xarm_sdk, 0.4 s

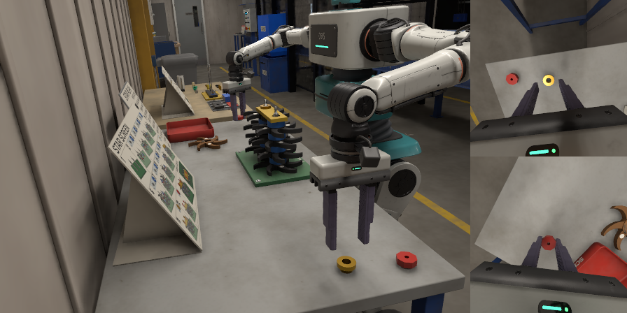R 352 -440 857, 0 0 -100, 88 47 0, 34. L 365 612 871, 0 0 -100, 100 0 0, 54. Base. Camera 657 1160 1272, -16 -92 -35, -98 20 -8
right.set_servo_cartesian([352.1, -440.3, 856.9, 179.9, 0.1, 118.1])
right.set_gripper_position(227)
left.set_servo_cartesian([365.4, 612.1, 871.1, 179.9, -0.2, 90.1])
left.set_gripper_position(358)
base.move(0.0, 0.0, 0.0)

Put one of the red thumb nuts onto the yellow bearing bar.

right.set_servo_cartesian([351.8, -440.5, 856.9, 179.9, 0.0, 118.1])
right.set_gripper_position(161)
left.set_servo_cartesian([366.8, 611.8, 851.8, 179.9, -0.2, 90.1])
base.move(-0.1, 0.0, 0.0)
